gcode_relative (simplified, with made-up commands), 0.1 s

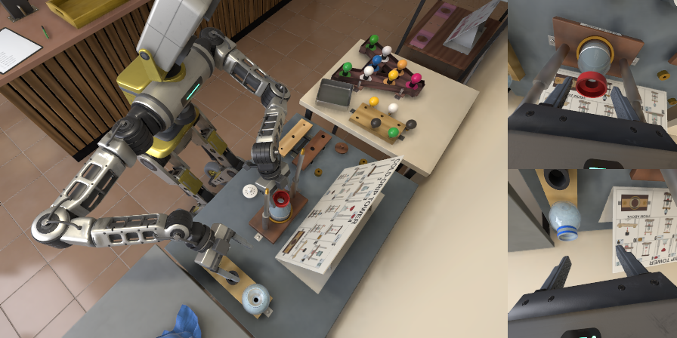R 473 -374 936, 77 5 -64, -7 100 -1, 83. L 480 -117 872, 33 -8 -94, 24 97 0, 72. Base. Camera 586 -487 1729, -23 43 -87, 90 44 -2

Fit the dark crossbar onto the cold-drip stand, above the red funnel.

T1 G91 G1 X-7.4 Y13.0 Z-0.2 A0.0 B0.9 C3.5 S83.0
T2 G91 G1 X-12.2 Y10.7 Z9.5 A0.0 B-0.1 C-1.0 S74.6
